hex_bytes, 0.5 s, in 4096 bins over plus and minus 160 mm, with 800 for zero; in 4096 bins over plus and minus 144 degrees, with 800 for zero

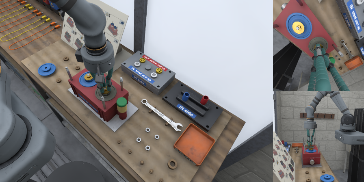R -112 566 425, 0 100 1, 63 -1 77, 16. Base. Camera 1560, 2 81 59, 100 -2 0

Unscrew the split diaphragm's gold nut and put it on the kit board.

7FF801807800801634E7D800800800
